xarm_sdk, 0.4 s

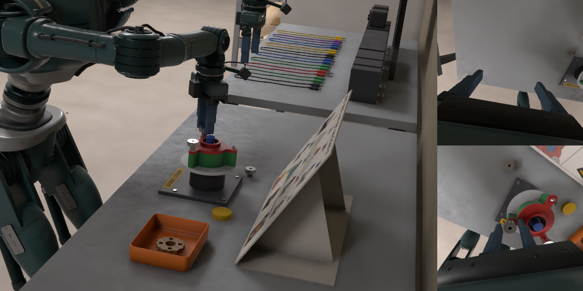R 421 14 957, -1 0 -100, 67 -74 -1, 33. L 440 352 1062, 0 0 -100, 0 -100 0, 110. Base. Camera 841 -1533 1540, -22 90 -37, 96 27 8
right.set_servo_cartesian([421.3, 13.6, 957.1, -179.5, 0.4, 42.4])
right.set_gripper_position(256)
left.set_servo_cartesian([440.2, 351.8, 1061.7, 180.0, 0.0, 0.1])
left.set_gripper_position(850)
base.move(0.0, 0.0, 0.0)

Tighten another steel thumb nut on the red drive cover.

right.set_servo_cartesian([421.6, 13.3, 957.3, -179.5, 0.4, 66.1])
right.set_gripper_position(109)
left.set_servo_cartesian([440.4, 351.6, 1061.9, 180.0, 0.0, 0.1])
base.move(-0.2, 0.0, 0.0)
